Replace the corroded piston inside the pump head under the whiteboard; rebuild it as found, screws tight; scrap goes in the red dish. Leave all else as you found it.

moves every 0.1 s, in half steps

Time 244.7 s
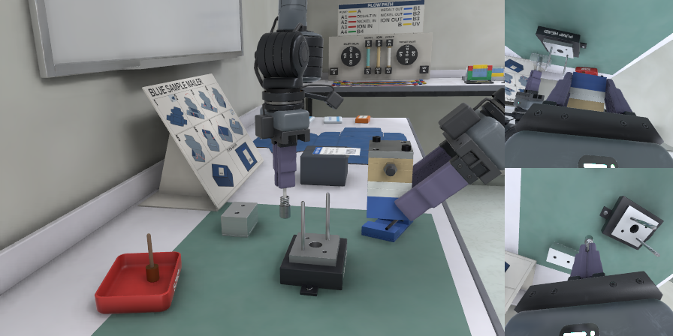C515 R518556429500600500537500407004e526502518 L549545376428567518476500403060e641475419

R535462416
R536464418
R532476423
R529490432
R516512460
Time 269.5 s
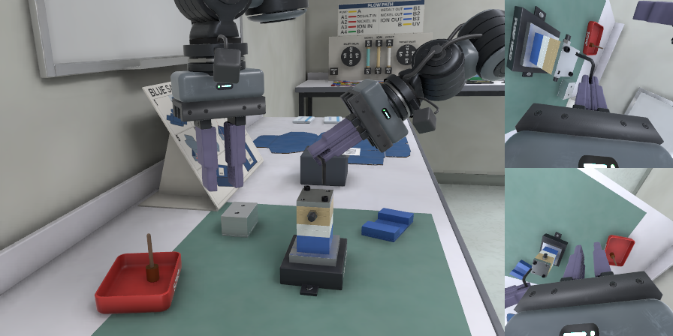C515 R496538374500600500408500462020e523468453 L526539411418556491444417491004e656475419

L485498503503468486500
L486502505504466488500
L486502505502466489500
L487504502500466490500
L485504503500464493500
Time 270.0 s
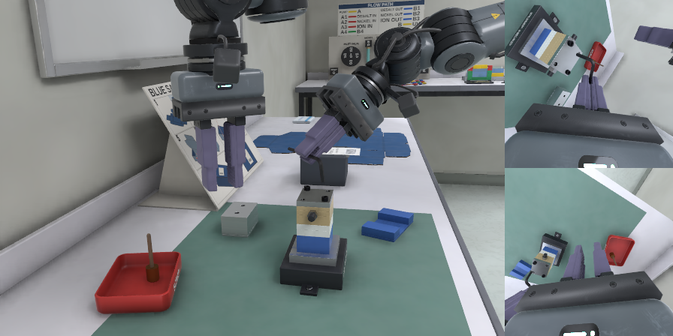C515 R496538374500600500408500462020e523468453 L522540412431565468442424471004e649480424

L486502505499464496500
L487502506498464497500
L488502503496464498500
L488502503494464499500
L488502503494466502500
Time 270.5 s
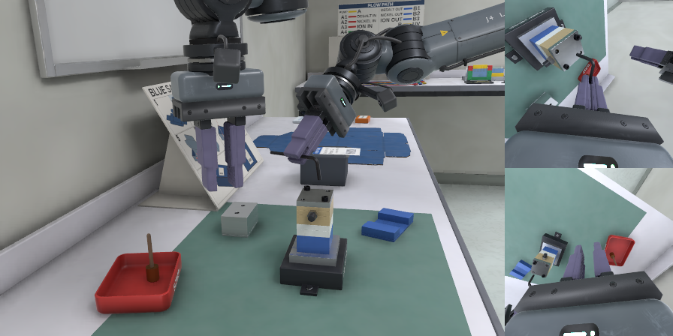C515 R496538374500600500408500462020e523468453 L519540413447565446453424455004e636484430

L486500505492466503500
L488500503491466504500
L486498505490466507500
L489500505488466508500
L489498505487468509500
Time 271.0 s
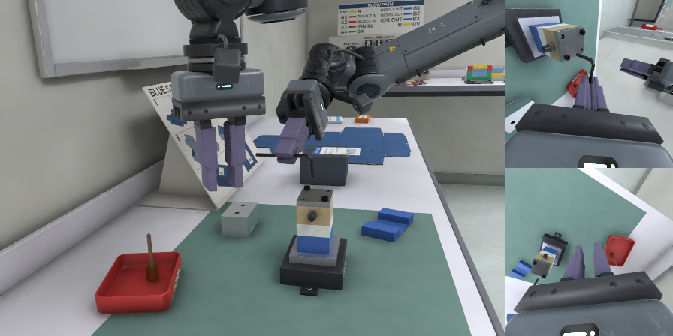C515 R496538374500600500408500462020e523468453 L516541415464556426473417451004e617482435

L489496502487474509500
L492498503491480508500
L497498502496488505500
L498500501
hold
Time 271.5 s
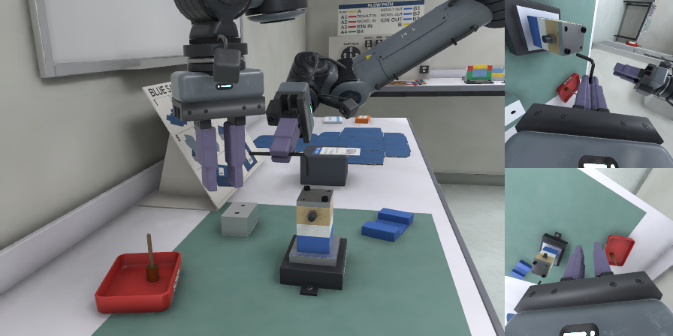C515 R496538374500600500408500462020e523468453 L514540415471550418484414453004e606480441

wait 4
L501502502
hold
hold
hold
L500512500504506499500
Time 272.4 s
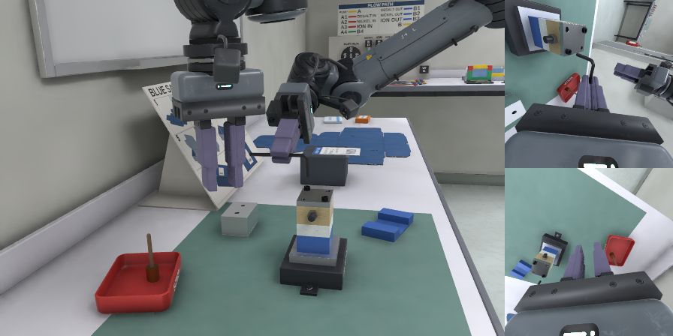C515 R496538374500600500408500462020e523468453 L514540415471550419484414452004e606480441

L501524502510510500500
L503522501
L500512500
L497508499
L498508501
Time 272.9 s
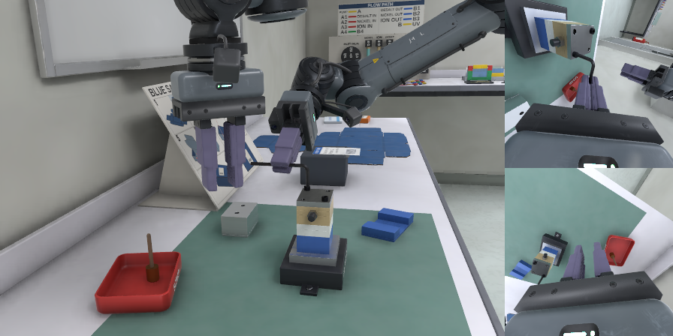C515 R496538374500600500408500462020e523468453 L514544415468553422481415450004e609482442

hold
L502506503503504501500
L505506507503516501500
L505504511501528502500
L506502513500534500500
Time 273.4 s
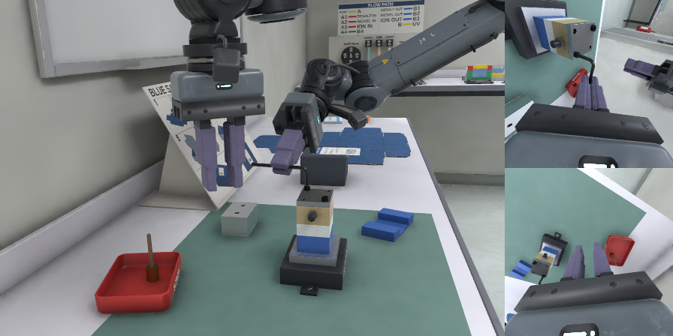C515 R496538374500600500408500462020e523468453 L514545416458553426476415452004e615483438

L509502513502536499500
L509502513502536499500e556492457
L510502510500534500500
L510502510499536498500
L510502510501536497500
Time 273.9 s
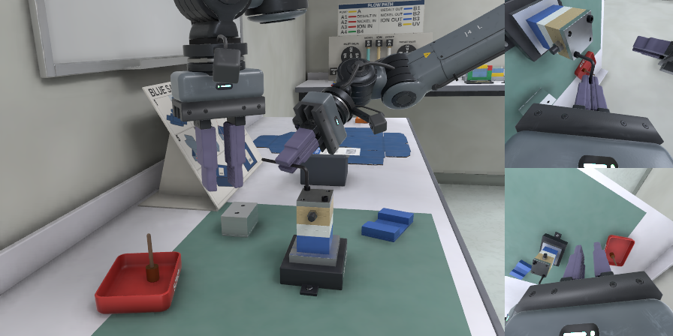C515 R496538374500600500408500462020e523468453 L516545419436553445462415463004e629481428

L511502509501536497500
L511502509499536498500
L513502508499536498500
L513502508499536498500
L514502507499536498500
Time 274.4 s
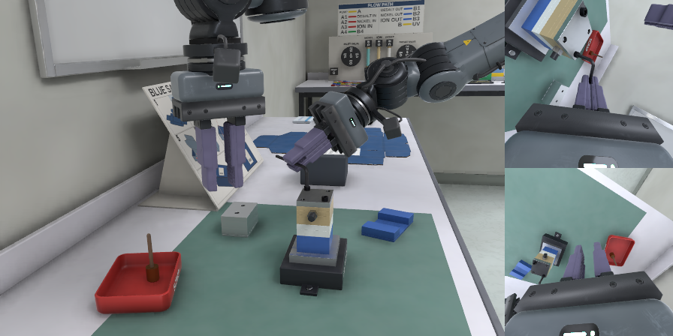C515 R496538374500600500408500462020e523468453 L519545422421553469452415477004e640475419

L513502505499536498500
L515502504498536497500e510462469
L515502504498536497500
L516502502497536499500
L516502502497538499500
